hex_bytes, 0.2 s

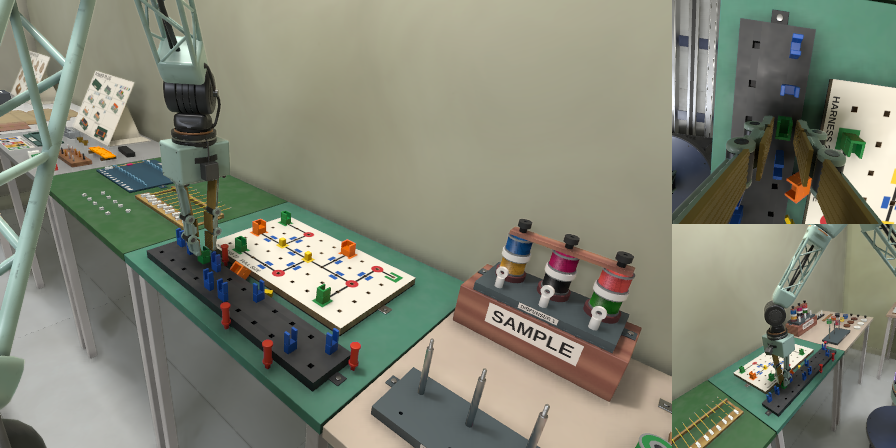R -279 477 861, 0 100 0, 67 0 74, 28. Base. Camera 530, 3 43 90, 100 -7 0

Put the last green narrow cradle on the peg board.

8047FD84A800800800D6A800800800
